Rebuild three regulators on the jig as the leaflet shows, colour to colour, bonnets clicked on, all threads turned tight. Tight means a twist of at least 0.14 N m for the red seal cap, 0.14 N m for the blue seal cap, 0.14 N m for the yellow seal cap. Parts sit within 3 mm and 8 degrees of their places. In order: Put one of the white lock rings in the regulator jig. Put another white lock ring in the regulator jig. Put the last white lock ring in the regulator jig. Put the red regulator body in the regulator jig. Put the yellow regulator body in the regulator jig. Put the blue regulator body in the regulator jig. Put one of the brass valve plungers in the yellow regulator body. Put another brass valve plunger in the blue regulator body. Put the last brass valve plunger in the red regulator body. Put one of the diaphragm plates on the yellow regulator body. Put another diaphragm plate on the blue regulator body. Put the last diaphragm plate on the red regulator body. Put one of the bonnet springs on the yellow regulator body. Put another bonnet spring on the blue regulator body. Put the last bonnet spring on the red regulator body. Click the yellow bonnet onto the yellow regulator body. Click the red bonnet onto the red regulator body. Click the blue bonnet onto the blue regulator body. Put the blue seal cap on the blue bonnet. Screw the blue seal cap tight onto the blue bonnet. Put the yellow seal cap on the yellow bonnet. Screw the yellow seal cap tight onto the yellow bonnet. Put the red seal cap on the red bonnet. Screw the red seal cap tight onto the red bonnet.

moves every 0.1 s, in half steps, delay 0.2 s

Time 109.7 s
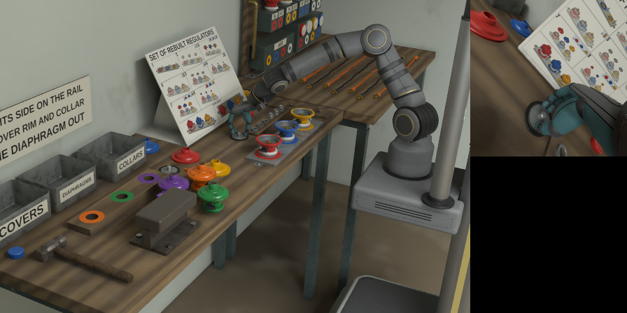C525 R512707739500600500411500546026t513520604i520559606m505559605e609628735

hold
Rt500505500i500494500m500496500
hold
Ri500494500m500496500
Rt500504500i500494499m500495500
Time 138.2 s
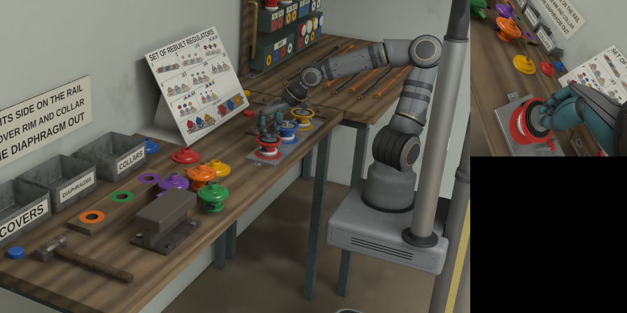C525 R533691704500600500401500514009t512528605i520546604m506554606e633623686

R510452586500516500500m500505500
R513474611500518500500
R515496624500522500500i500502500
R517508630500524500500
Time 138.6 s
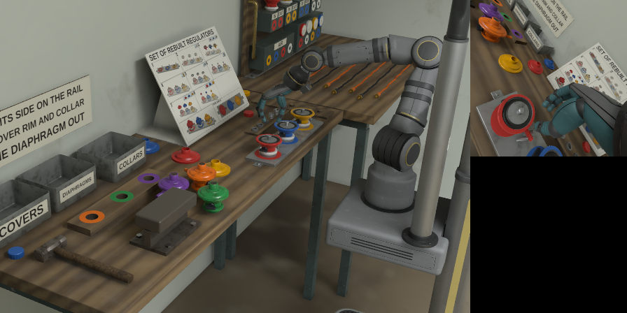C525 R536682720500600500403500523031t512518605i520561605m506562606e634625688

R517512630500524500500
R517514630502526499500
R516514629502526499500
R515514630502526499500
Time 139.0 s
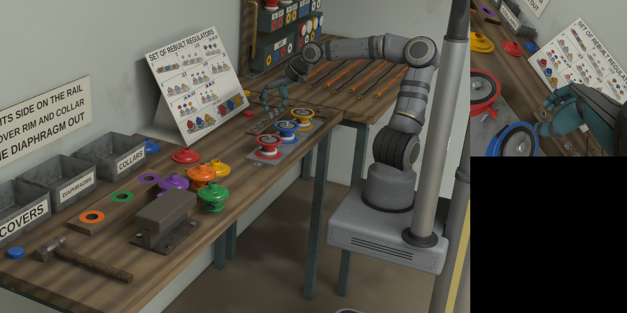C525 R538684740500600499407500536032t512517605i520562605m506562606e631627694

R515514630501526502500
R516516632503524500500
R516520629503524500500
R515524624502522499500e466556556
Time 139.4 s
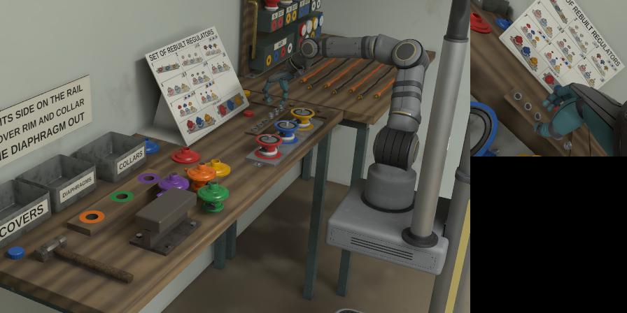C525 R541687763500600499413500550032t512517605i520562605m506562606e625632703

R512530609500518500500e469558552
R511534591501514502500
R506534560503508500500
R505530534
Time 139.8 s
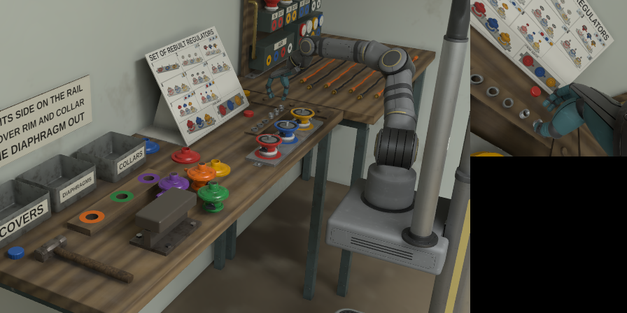C525 R544692783500600499419501559032t512517605i520562605m506562606e619642712

R499518513
hold
hold
R500500500
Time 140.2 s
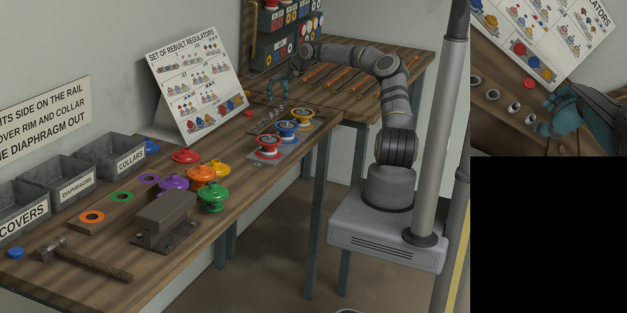C525 R545696787500600500420500561032t512517605i520562605m506562606e618645714

hold
R500504500
R499520498
R496540498
R496548498
R496542498
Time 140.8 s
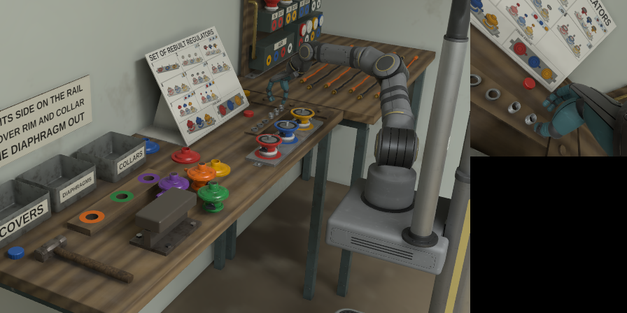C525 R545698787500600500420500561032t512517605i520562605m506562606e618646714

R499526498
R499514498
hold
hold
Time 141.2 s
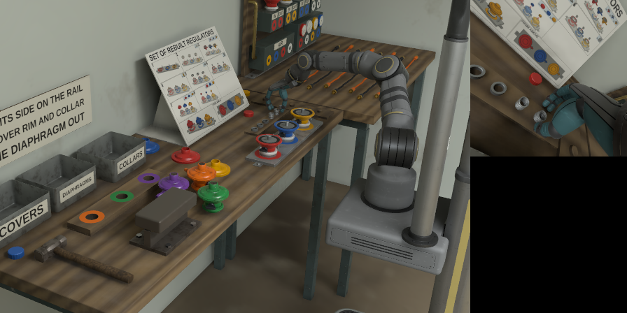C525 R544704787500600500420500560032t512517605i520562605m506562606e618647715

hold
Rt500503500i500497500m500496500
Rt500506500i500494500m500494500
hold
Rt500505500i500494500m500494500
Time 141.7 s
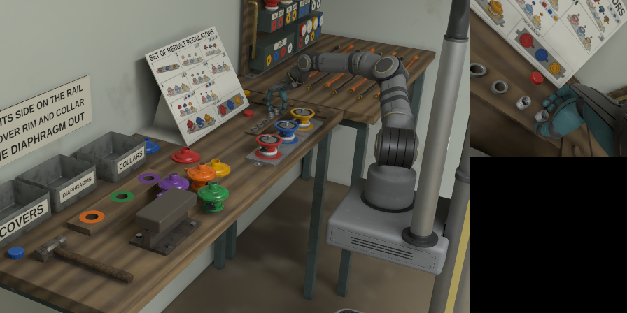C525 R544705787500600500420500561027t512519605i520559605m506559606e618647715

Rt500504500i500494500m500494500
Rt500504500i500494500m500494500
Rt500504500i500494500m500494500
Rt500499500i500494500m500494500
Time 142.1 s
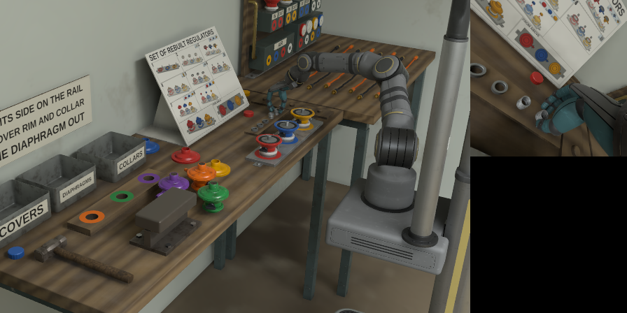C525 R544705787500600500420500561016t513524605i520553606m506553606e618647715

Rt500504499i499498499m500498499
R500500500t501512496i499496498m499496497
Rt502519494i498495497m499495496
Rt502518494i499493497m499493496
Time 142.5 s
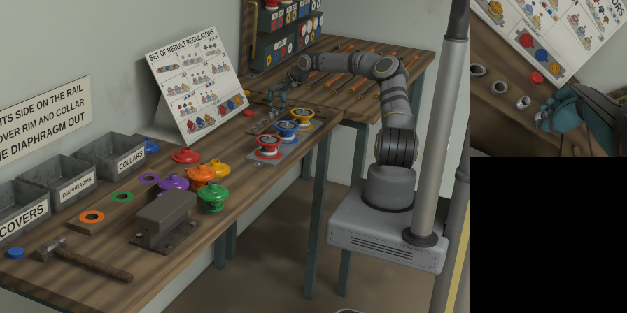C525 R544705787500600500420500561013t512524605i520549606m506549606e618647715

R500498500i498492497
R500486500m500492497
R500472500
R500452497
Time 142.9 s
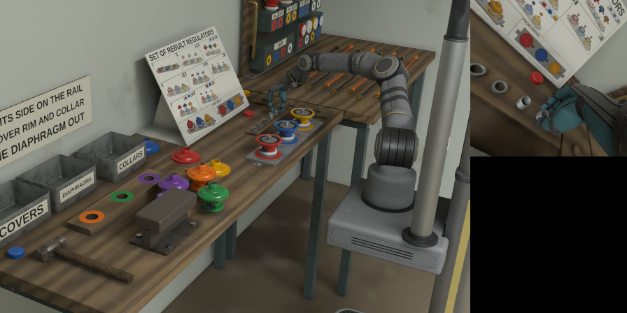C525 R544705787500600500420500561010t513527604i520550605m505550605e618647715

R504440492500502500500
R517430476
R533428457e541454461
R551432437
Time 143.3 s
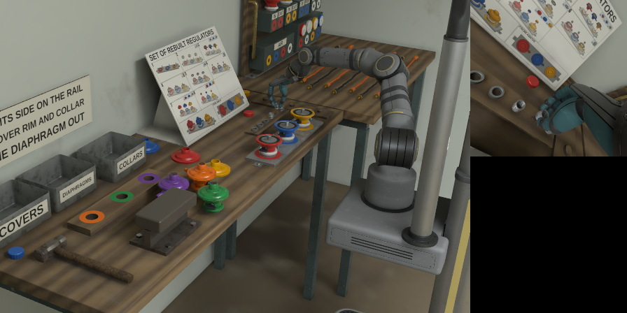C525 R545696786500600500421500561011t513527604i520550605m505550605e619643712

R561440424
R565452416
R564466417
R555494429497500500500
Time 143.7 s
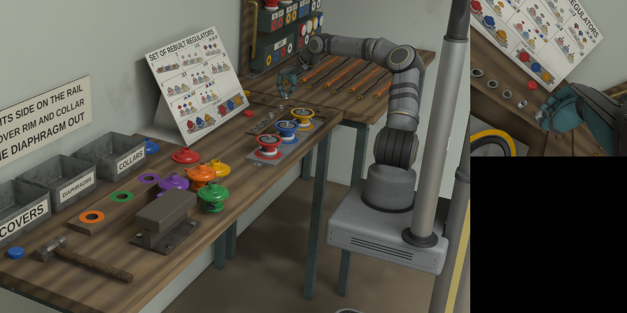C525 R553685775500600501421499561011t513527604i520550605m505550605e630632701

R540516446
R524528468
R509524486
R502516496
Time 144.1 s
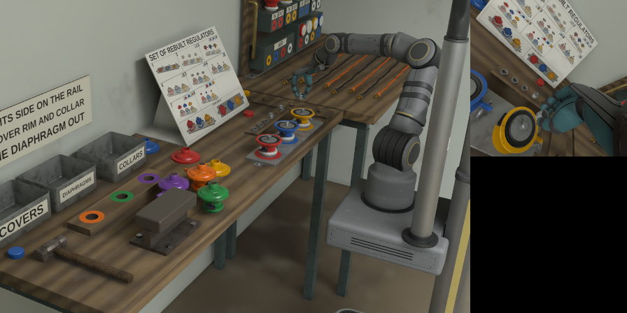C525 R563684763500600500421500562011t513527604i520550605m505550605e636627690

R500510500
R500506500
hold
hold
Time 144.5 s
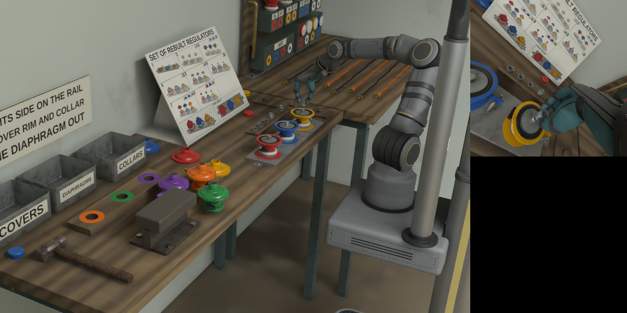C525 R563687762500600500421500561011t513527604i520550605m505550605e637627690

hold
hold
R497508500
R497518500t501515495
R497524500
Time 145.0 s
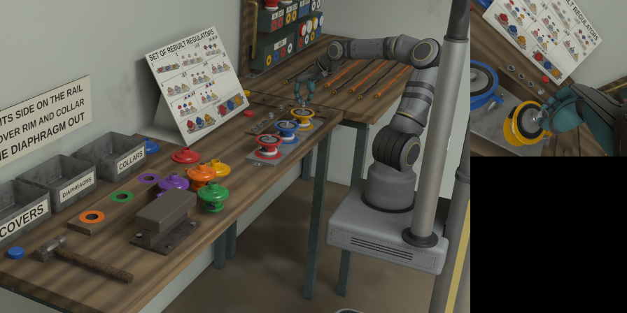C525 R563687762500600500421500561011t513527604i520550605m505550605e637627690

R500522500
R500518500
R500514500
R498512501
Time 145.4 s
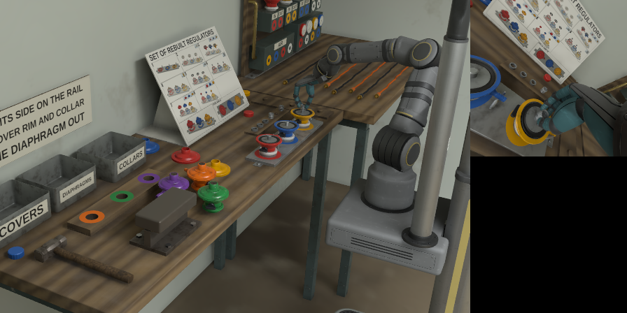C525 R563691762500600500421500561011t512527604i520550605m505550605e637628691

hold
R498504501
hold
hold
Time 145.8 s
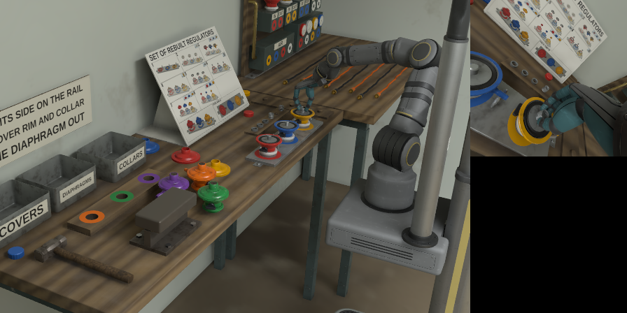C525 R563693762500600500421500561011t512527604i520550605m505550605e637628692

hold
hold
R497502500
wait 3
Rt500508498i500496499m500496498
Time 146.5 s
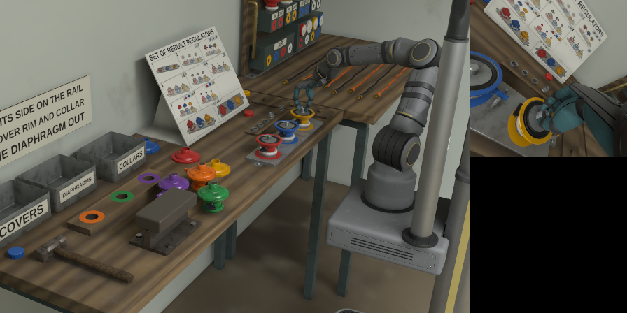C525 R563693762500600500421500561011t512527604i520550605m505550605e637628692

R500500500t500501500i500499500m500499500
Rt500499500i500501500m500501500
R500496500t500499500i499502500m500502500
R498486501t500498500i500503500m500502500
R498470501t500498500i500503500m500503500
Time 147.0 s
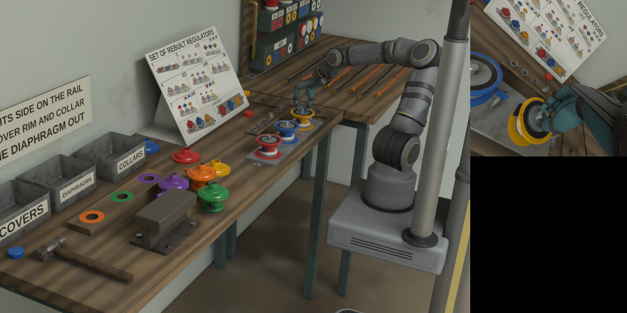C525 R563693762500600500421500561014t512525605i520551606m505551606e637628692

R495448506500502500500t500492500i500509500m500510500e499496496
R492438516500504500500
R481458546500508500500t501495500
R469492574500512500500
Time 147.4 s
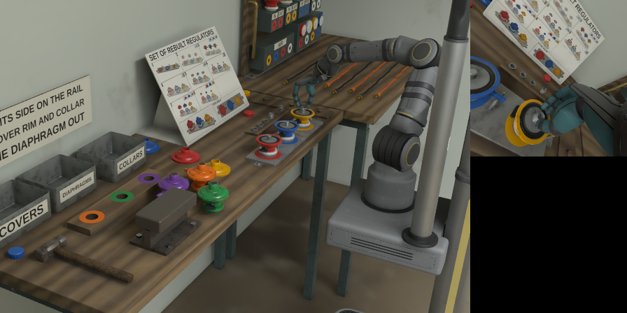C525 R563687762500600500421500562025t512520605i520557606m506557606e636627691

R460522595500514500500
R457536602500516500500
R456542600502516499500
R458544596503516500500
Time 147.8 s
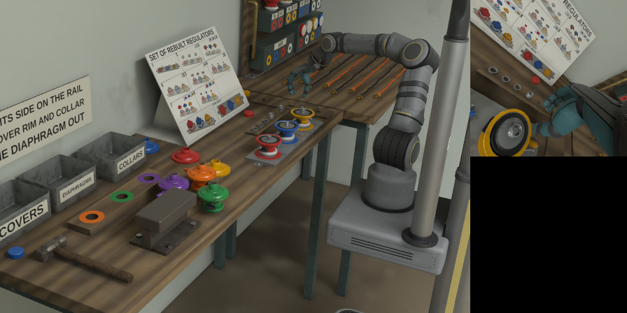C525 R558685775500600499426500567032t513517605i520561606m506562606e628633702

R463542583503512500500
R471536570503510500500
R481528548
R488520531
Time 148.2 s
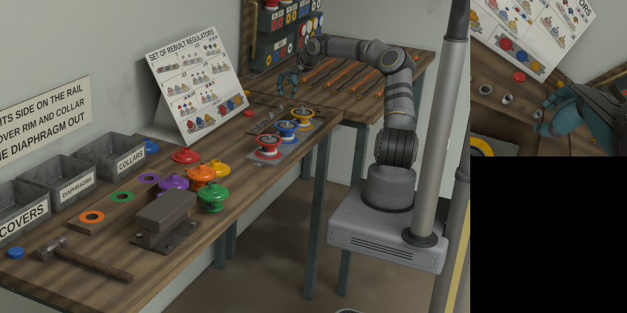C525 R551692791500600499432500573032t513517605i520561606m506562606e617643712

R496512515
R497506507
R498502501500500500500
hold
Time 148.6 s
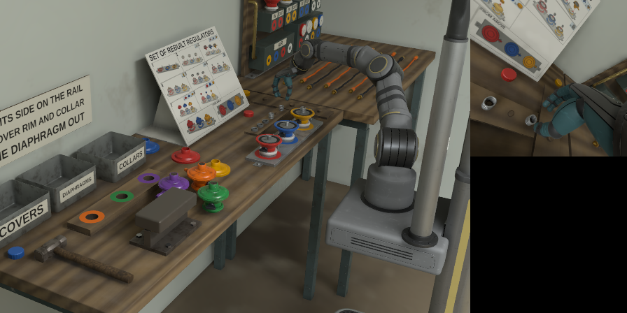C525 R549696797500600500433500574032t513517605i520561606m506562606e614647715

hold
R499518498
R498538497
R499548496e510512507
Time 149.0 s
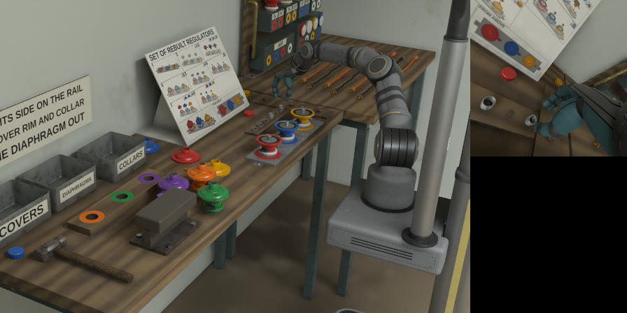C525 R549697797500600500433500574032t513517605i520561606m506562606e614647715

R499540496
R500526497
hold
R500504500
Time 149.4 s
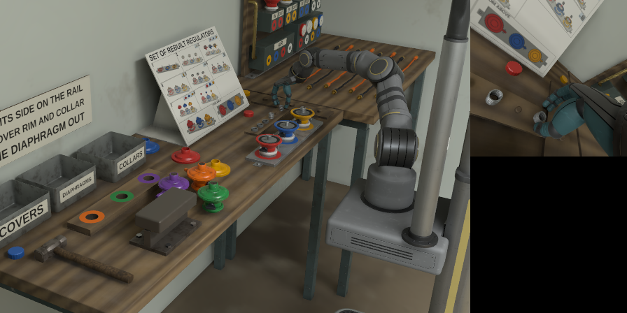C525 R549704796500600500433500574032t513517605i520561606m506562606e615648716

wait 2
Rt500506500i500494500m500494500
hold
Rt500506500i500494500m500494500
Rt500505500i500494500m500494500
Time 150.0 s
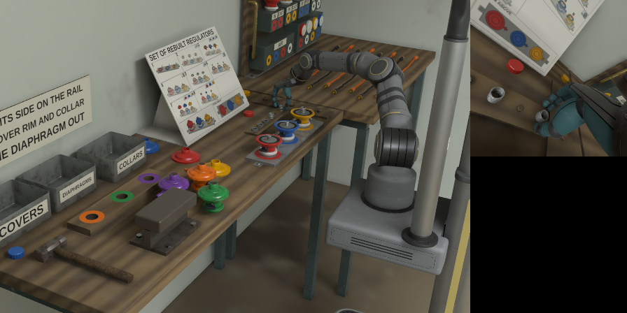C525 R549705796500600500433500574024t513521605i520557606m506558606e615649716

Rt500504500i500494500m500494500
Rt500504500i500494500m500494500
Rt500505500i500494500m500494500
Rt500503499i500498499m500498499
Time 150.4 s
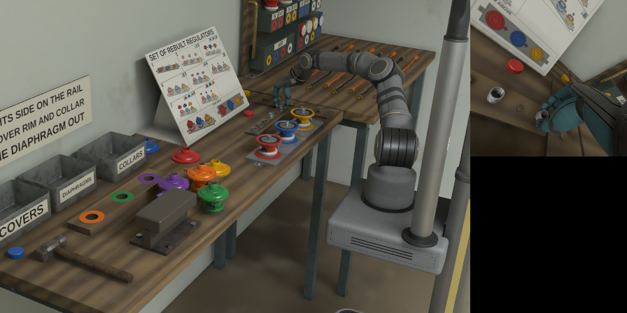C525 R549705796500600500433500574014t513525605i520552606m506552606e615649716

Rt501510497i499496498m500496497
Rt501516494i499494497m499494496
R498492501t501517494i499492497m499493496
R498478501i499491497m499492497
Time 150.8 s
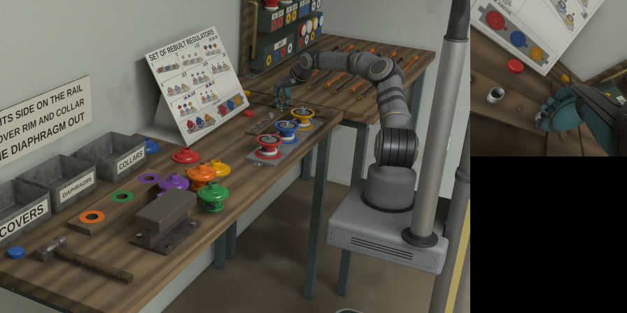C525 R549705796500600500433500574012t513526605i520550605m506550605e615649716

R498458497
R500440490500498500500
R499430471500496500500
R500430441500494500500
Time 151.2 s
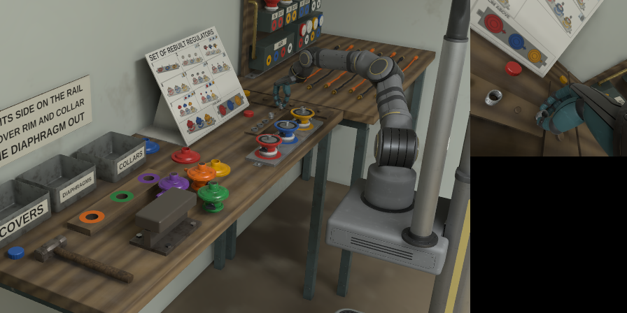C525 R549700796500600500433500574010t513527604i521549605m505550605e615647715

R499442412500492500500
R499458390500490500500e547428435
R498474381500490500500e545432428
R498482374497490500500
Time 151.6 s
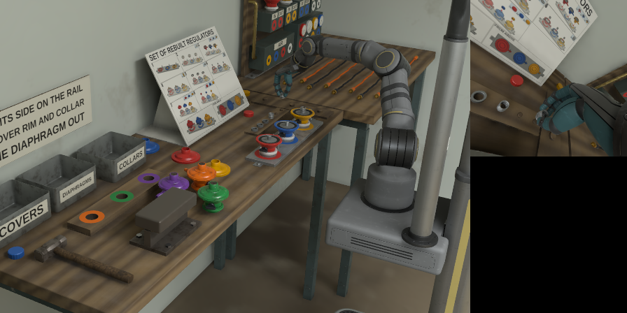C525 R549689785500600501430499572010t513527604i521549605m505550606e620636706

R498484374497490500500
R498484374497488500500
R498486374500488500500
R498490374497490500500e524464414
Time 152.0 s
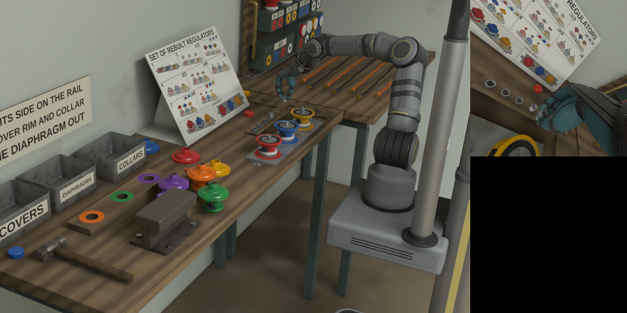C525 R548685763500600500426499567010t513527604i521549605m505550606e626624692

R498498384497492500500
R498506398497492500500
R500514424
R499518451
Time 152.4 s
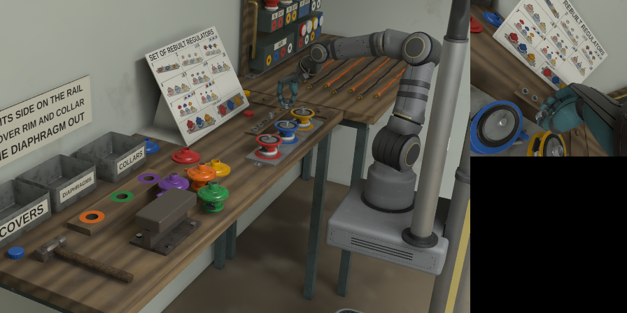C525 R548684742500600500422500563010t513527604i521549605m505550606e630619678

R498516477
hold
R499504498
hold
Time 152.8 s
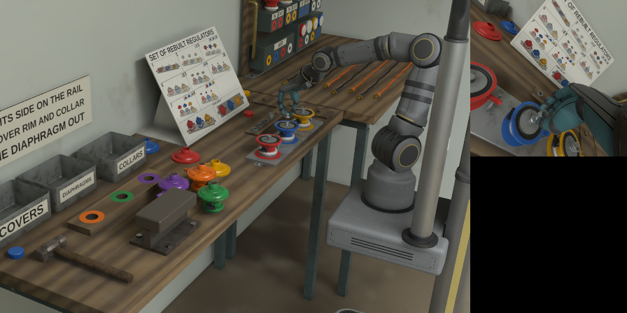C525 R548687733500600500421500562010t513527604i521549605m505550606e631618675

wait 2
R500508500i497491496
R501518502
R501524502
R501522502
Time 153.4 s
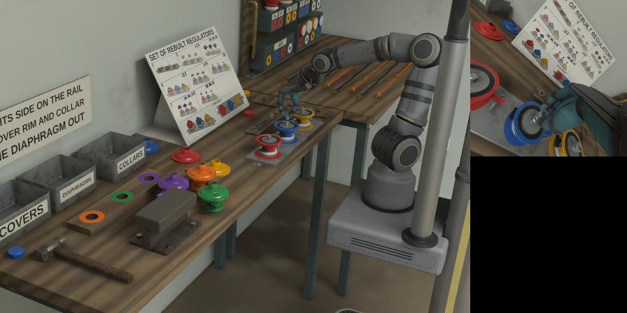C525 R548688733500600500421500561010t513527604i520549605m505550605e631618675

R498518501
R498514501
R498512501
R497508500
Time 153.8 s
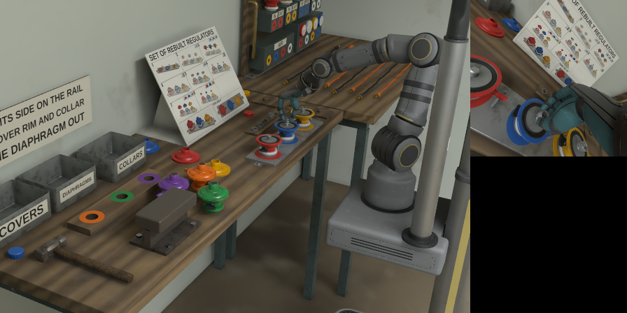C525 R548691733500600500421500561010t513527604i519549605m505550605e630618675

hold
R498502501
hold
hold
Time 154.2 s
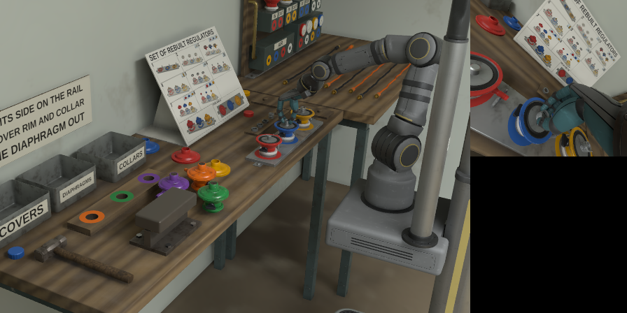C525 R548693733500600500421500561010t513527604i519549605m505550605e629618675

hold
R500500500t501508498i500496499m500496498
R500498500t500501500i500500501m500499500
Rt500499500i500501500m500501500
R498494501t500499500i499501500m500502500
R498482501t500498499i500502499m500502499
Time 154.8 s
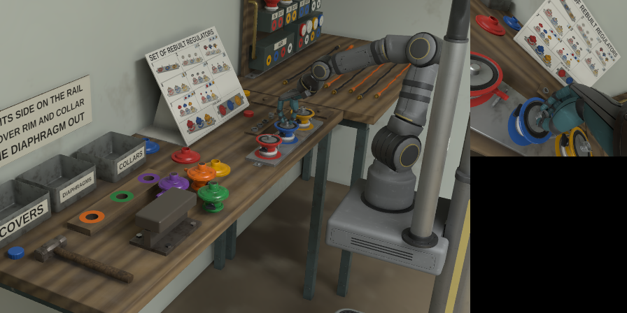C525 R548692733500600500421500561014t513524605i519551606m505551606e629618675

R498464504t500498500i500503500m500503500
R496440515t500492500i500509500m500510500
R493428535t500493500i500509500
R485448568t500495500
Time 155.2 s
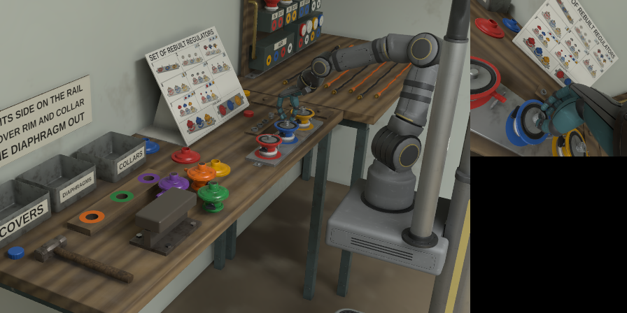C525 R548687734500600500421500562020t513522604i519554605m505555605e631619675

R480484598i501503500
R475516619m501501500
R474532625
R474542625i500501500
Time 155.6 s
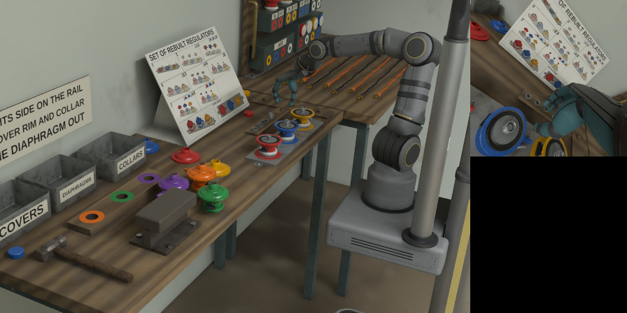C525 R545681748500600499421500561032t513517604i520561605m505562605e626621685

R474548622
R478550607
R483548589
R488542558
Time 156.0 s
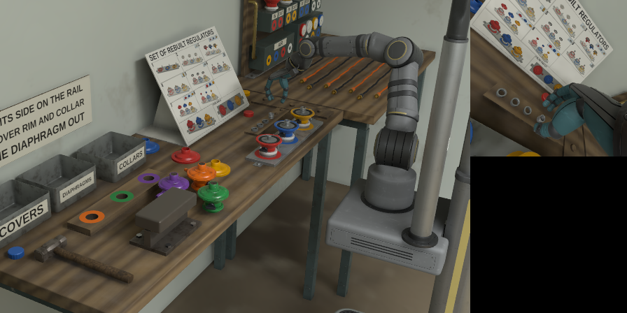C525 R541689769500600499421501561032t513517604i520562605m506562605e620632703

R493534535
R496520515
hold
hold
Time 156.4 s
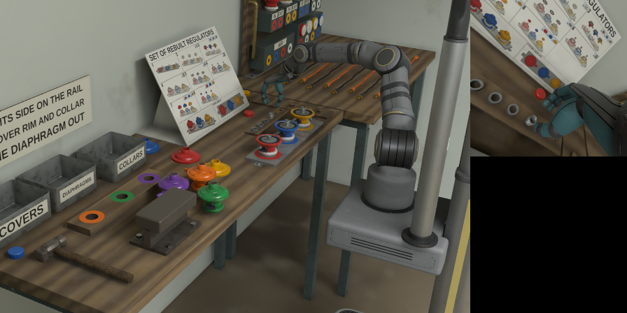C525 R539695777500600499421500561033t513517604i520562605m506562605e616638709

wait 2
R500500500
R500512500
R499530498e506510508
R499546498
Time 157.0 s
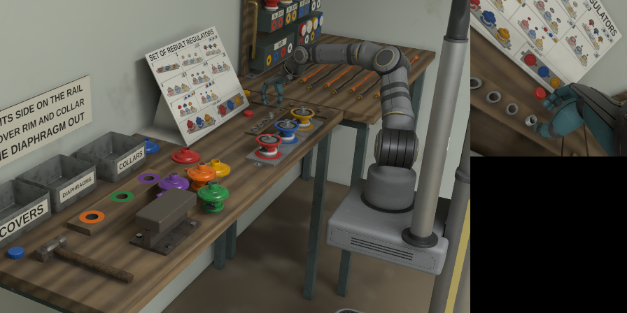C525 R539696778500600500421500562033t513517604i520562605m506562605e616638709

R499546498
R500536500
R500520500
hold
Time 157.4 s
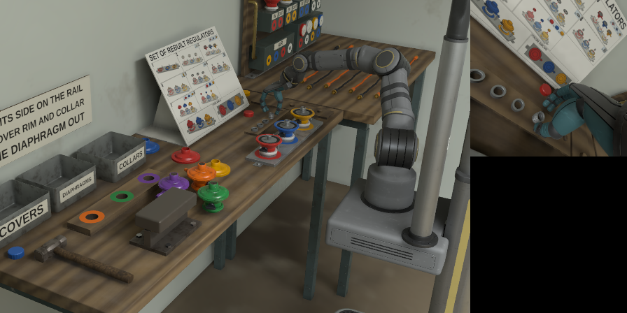C525 R539704777500600500421500562033t513517604i520562605m506562605e617640711

hold
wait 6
Rt500505500i500495500m500495500
hold
Ri500495500m500494500
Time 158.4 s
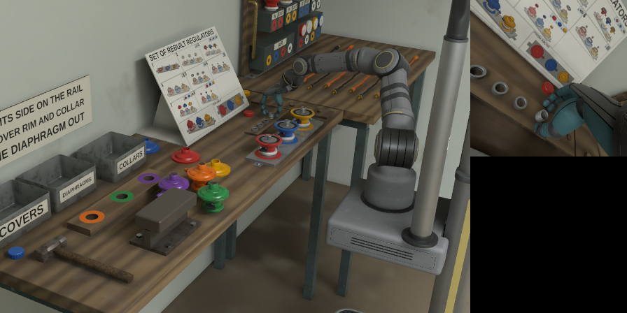C525 R539705777500600500421500562031t513518604i520561605m506561605e617641711

Rt500504500i500495500m500494500
Rt500504500i500495500m500494500
Rt500504500i500495500m500494500
Rt500504500i500495500m500494500
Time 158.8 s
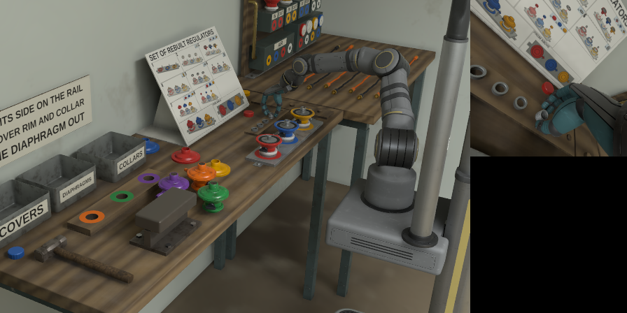C525 R539705777500600500421500562018t513523604i520554605m506553606e617641711

Rt500504500i500495500m500494500
Rt500499500i500495500m500499499
Rt500504499i500498499m499497498
Rt501512496i499497498m499495497
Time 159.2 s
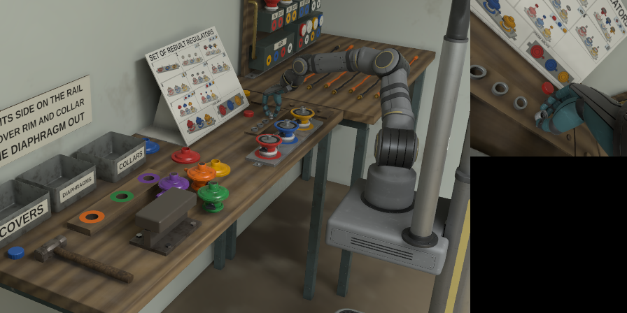C525 R539705777500600500421500561013t513524605i520550606m506549606e617641711

Rt501517495i499495498m499493497
R500492500t501513496i499496498m500495498
R499478498t501511497i499495498m500494498
R500458497500498500500
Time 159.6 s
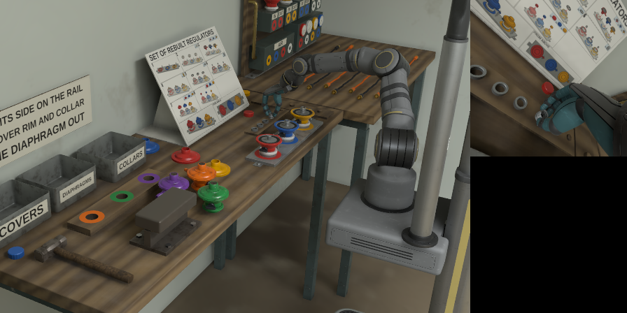C525 R539704777500600500421500561011t513526604i520550605m505549605e617641711

R498440494500496500500
R498430477500490500500
R494428447500486500500
R492442417500480500500
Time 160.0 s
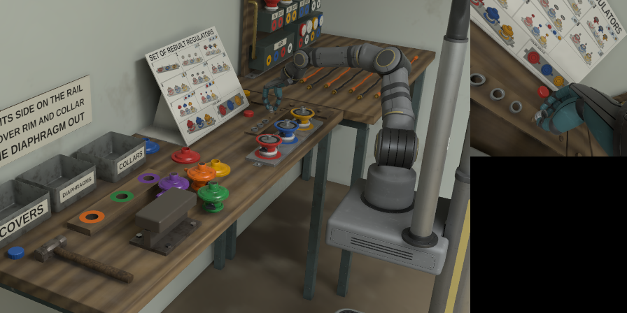C525 R539694775500600500419500559011t513526604i520550605m505549606e617638709

R490462394500478500500e533458454
R489482382500474500500t501512496i498494498m500493497
R490492377500474500500t501514496i498493498
R490494377499472498500t501516495i498492498m499492496
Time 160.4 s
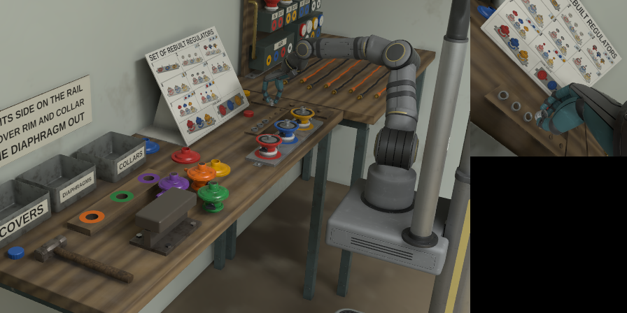C525 R537687757500600501412499547011t513526604i520550605m506549606e623631701

R490494377497472500500
R489494375497472500500i499492497
R489494375498472501500e530486466
R489494375499474498500e528490470
